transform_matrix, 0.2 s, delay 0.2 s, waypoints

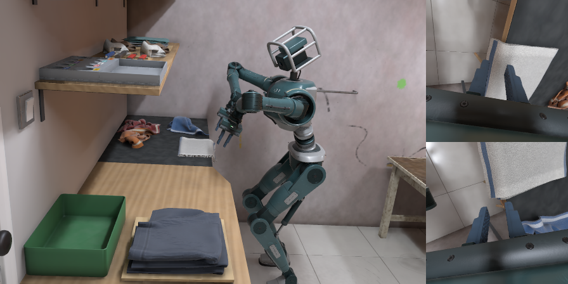R 384 -117 874, 40 1 -92, 92 1 40, 26. L 386 122 874, 40 0 -92, 92 1 40, 26. Base. Camera 549 2083 1516, -6 -95 -31, -100 4 6
right matrix: -0.016 0.915 0.402 0.384 1.000 0.012 0.013 -0.117 0.007 0.402 -0.915 0.874; gripper: 0.026
left matrix: -0.004 0.915 0.402 0.386 1.000 0.006 -0.003 0.122 -0.006 0.402 -0.915 0.874; gripper: 0.026
base: 0.000 0.000 0.000

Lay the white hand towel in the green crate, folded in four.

right matrix: -0.016 0.915 0.403 0.385 1.000 0.012 0.013 -0.117 0.007 0.403 -0.915 0.874
base: 0.010 0.028 0.000
